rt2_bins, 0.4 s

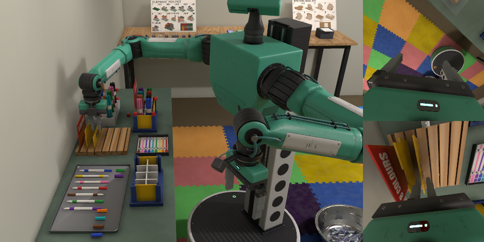R 627 -285 99, 0 0 -100, -92 38 0, 16. L 436 515 250, 0 0 -100, 0 -100 0, 110. Base. Camera 880 1067 850, -39 -79 -48, -90 44 0

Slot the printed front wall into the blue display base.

0 129 125 127 128 128 125 217 128 128 128 128 128 128 0 128 128 128
